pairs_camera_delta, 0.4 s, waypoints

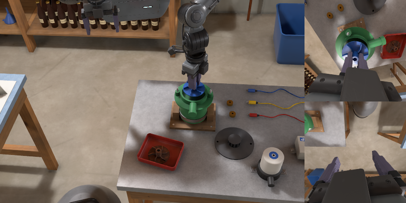R -180 -264 1347, 6 67 74, -100 10 0, 94. L 155 -67 1363, 6 66 75, -60 62 -50, 18. Base. Camera 1973, -6 -67 -74

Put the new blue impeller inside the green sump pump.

R: position x=+0 y=+0 z=+0 | L: position x=+0 y=+5 z=+6 rotation rx=-0.1 ry=+0.1 rz=-0.1 grip=-18 | base forward=+0 left=+0 turn_left=+0.0
